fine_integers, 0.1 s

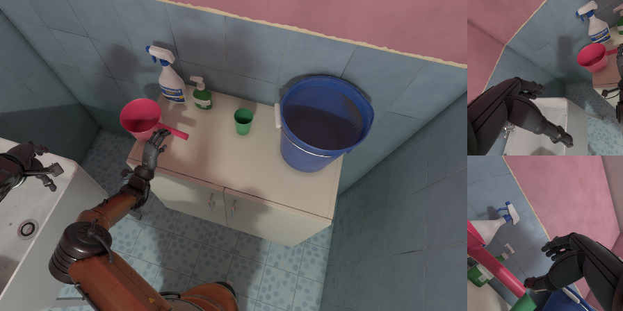R 638 -274 161, 49 -76 -43, 33 -29 90, 54, tips 13 6 105, 18 73 106, 3 73 105, -10 73 102. L 539 -19 411, 0 0 -100, -100 0 0, 81, tips 13 10 103, 18 -89 104, 3 -89 105, -11 -90 102. Camera 143 -282 986, 37 -19 -91, -46 -89 0
63836,-27402,16097,19041,6839,2915,5364,1268,638,10473,1766,7260,10556,339,7263,10536,-1046,7311,10231,53939,-1909,41082,22175,-22193,-3,8060,1261,1028,10332,1775,-8898,10428,336,-8947,10526,-1056,-9014,10208

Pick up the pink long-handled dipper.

63828,-27437,13793,19044,6838,2918,5373,1280,609,10473,1764,7277,10556,338,7249,10534,-1050,7335,10223,53891,-1880,38745,22191,-22197,8,8060,1261,1028,10332,1775,-8898,10428,336,-8947,10526,-1056,-9014,10208
